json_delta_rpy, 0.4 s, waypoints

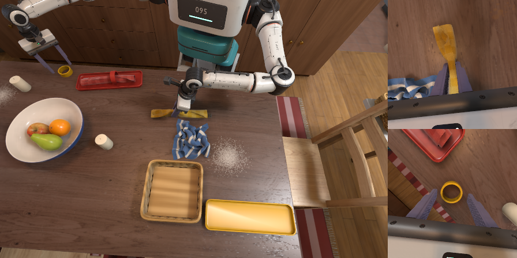R 434 -649 51, 0 0 -100, 88 -47 0, 79. L 466 -7 19, 10 -33 -94, -96 -29 0, 18. Base. Camera 845 215 754, -41 -13 -90, -34 94 2

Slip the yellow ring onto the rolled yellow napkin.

{"right": {"position": {"x": -0.7, "y": -0.7, "z": -34.3}, "rotation": {"roll": 0.3, "pitch": 0.1, "yaw": 0.0}}, "left": {"position": {"x": 0.1, "y": 0.0, "z": -0.1}, "rotation": {"roll": 0.1, "pitch": 0.0, "yaw": 0.0}, "grip": 0.10}}
